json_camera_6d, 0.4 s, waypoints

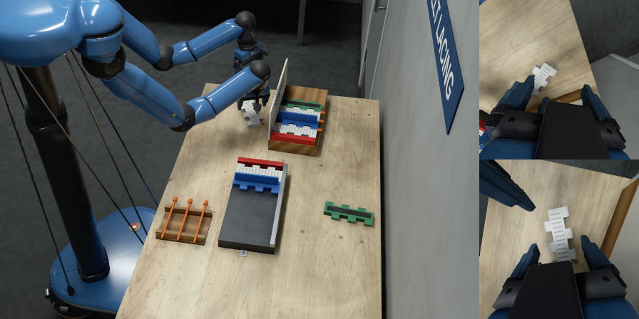R 45 -208 2034, -10 40 91, 97 -17 18, 84. L 39 -320 2069, 9 73 68, 74 -50 45, 94. Base. Camera 2150, -1 -73 -68
{"right": {"position": [0.045, -0.208, 2.034], "rotation": [-0.223, -0.903, 0.367, 0.969, -0.166, 0.181], "gripper": 0.084}, "left": {"position": [0.039, -0.320, 2.069], "rotation": [-0.667, -0.462, 0.585, 0.740, -0.502, 0.448], "gripper": 0.094}, "base": [0.000, 0.000, 0.000]}

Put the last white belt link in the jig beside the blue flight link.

{"right": {"position": [0.045, -0.209, 2.037], "rotation": [-0.240, -0.899, 0.366, 0.965, -0.179, 0.192], "gripper": 0.084}, "left": {"position": [0.039, -0.320, 2.068], "rotation": [-0.667, -0.462, 0.585, 0.740, -0.502, 0.447], "gripper": 0.094}, "base": [0.000, 0.000, 0.000]}
